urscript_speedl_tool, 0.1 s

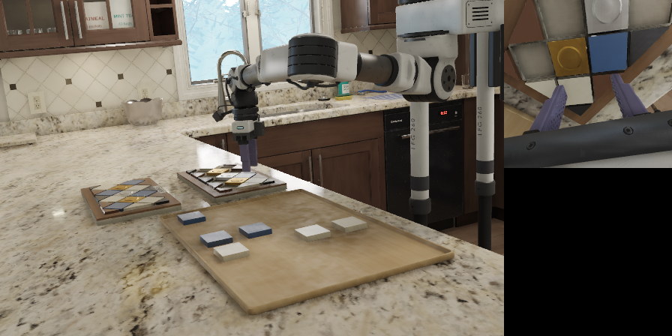R -30 287 1394, 0 100 0, 27 0 96, 60. Base. Camera 348, -2 21 98, 100 9 0

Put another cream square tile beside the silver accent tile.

speedl(in_tool([-0.153, -0.193, -0.007, 0.00, 0.02, -0.34]), a=5)
rq_move(116)
set_base([0.000, 0.000, 0.00])
